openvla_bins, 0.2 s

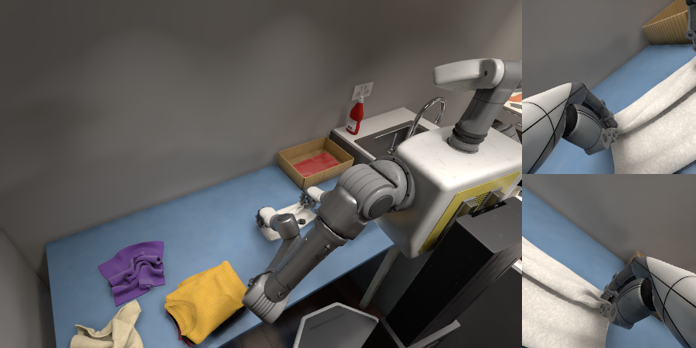R 207 145 1436, -18 58 79, -49 -75 44, 2, tips 18 46 132, 25 65 135, 7 64 135, -11 59 131. L 23 217 1338, -18 58 80, 46 76 -45, 1, tips 18 -46 132, 24 -63 135, 6 -63 134, -11 -58 131. Base. Camera 1081, 5 -75 -66

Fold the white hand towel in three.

128 128 128 130 127 129 0 128 128 128 128 128 128 128 128 128 128 128 128 128 128 128 128 128 128 0 128 128 128 128 128 128 128 128 128 128 128 128 128 128 128
